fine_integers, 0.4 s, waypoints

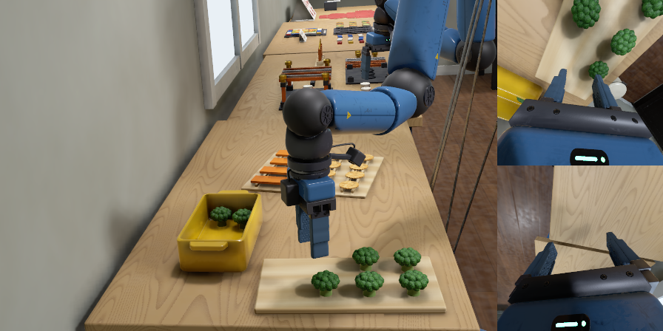R 332 -345 160, 11 -6 -99, 72 70 4, 94. L 202 632 88, 0 -1 -100, -65 76 -1, 50. Base. Camera -137 1526 568, 42 -84 -33, -90 -42 -7
33172,-34518,16045,11808,27800,-165,9400,20195,63226,8801,-10874,29459,-152,4986,0,0,0

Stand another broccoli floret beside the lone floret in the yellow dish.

33188,-34530,16036,11808,27800,-174,9400,17004,65774,8693,-10832,29507,-32,4986,-6,-2,-1
